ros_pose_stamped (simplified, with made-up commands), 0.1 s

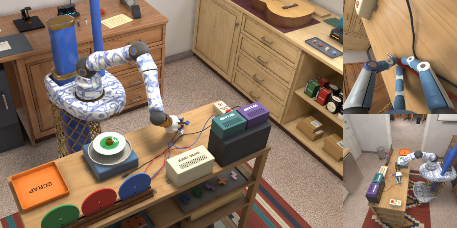R 520 237 25, -9 70 -71, 9 -70 -71, 13, tips 0 -16 147, 12 5 148, -14 7 150. Base. Camera 1575 -841 1385, -55 53 -64, 66 75 5
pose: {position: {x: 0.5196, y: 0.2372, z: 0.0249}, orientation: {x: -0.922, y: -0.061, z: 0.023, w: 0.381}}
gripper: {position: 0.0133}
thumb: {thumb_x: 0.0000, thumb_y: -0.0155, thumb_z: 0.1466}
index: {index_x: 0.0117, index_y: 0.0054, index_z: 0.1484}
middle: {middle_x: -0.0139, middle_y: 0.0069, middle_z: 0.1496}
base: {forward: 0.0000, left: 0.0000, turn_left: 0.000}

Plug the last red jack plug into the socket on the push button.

pose: {position: {x: 0.5195, y: 0.2373, z: 0.0246}, orientation: {x: -0.922, y: -0.061, z: 0.023, w: 0.381}}
gripper: {position: 0.0002}
thumb: {thumb_x: 0.0000, thumb_y: -0.0154, thumb_z: 0.1466}
index: {index_x: 0.0042, index_y: 0.0054, index_z: 0.1457}
middle: {middle_x: -0.0087, middle_y: 0.0058, middle_z: 0.1477}
base: {forward: 0.0001, left: 0.0000, turn_left: 0.000}
